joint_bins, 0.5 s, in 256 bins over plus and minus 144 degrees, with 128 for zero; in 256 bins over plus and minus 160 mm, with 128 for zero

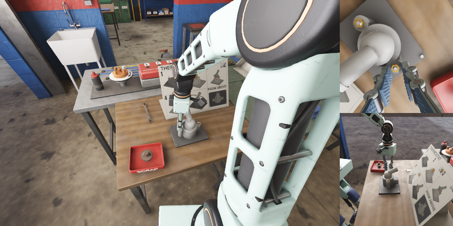R joints -2 13 11 118 -4 50 111, 424 77 958, 0 -1 -100, -99 11 0, 21. Torso joints 321. Base. Camera 1 134 1460, 71 -1 -71, -2 -100 0

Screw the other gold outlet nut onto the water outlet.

135 128 135 129 127 128 74 39 128 128 128 128
